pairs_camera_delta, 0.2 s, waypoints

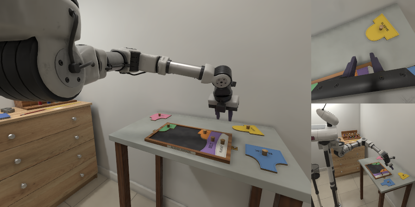R 319 63 645, 34 73 60, 80 12 -59, 40. Base. Camera 282, -1 -98 -21

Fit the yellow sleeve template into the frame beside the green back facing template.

position x=+37 y=-2 z=+9 rotation rx=+0.3 ry=+8.9 rz=+1.7 | base forward=+0 left=+0 turn_left=+0.0
